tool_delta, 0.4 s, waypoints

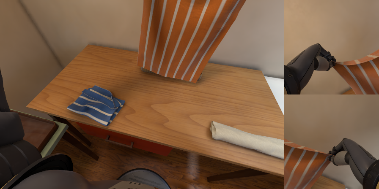R 331 48 485, -12 83 55, 23 -51 83, 0, tips 14 43 124, 23 51 126, 3 47 124, -13 47 121, -27 49 109. L 20 1 568, 21 80 56, -29 60 -75, 0, tips 14 -42 125, 22 -52 126, 3 -50 126, -13 -47 122, -28 -49 109. Base. Head 15 52. Camera 1408, 0 79 62, 100 0 0

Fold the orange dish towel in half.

R505514484495486485500t504528486i497482492m501494497r500500500l500501500 L493510513496504504500t504470485i497520491m502509495r500500500l500500500 B500500500
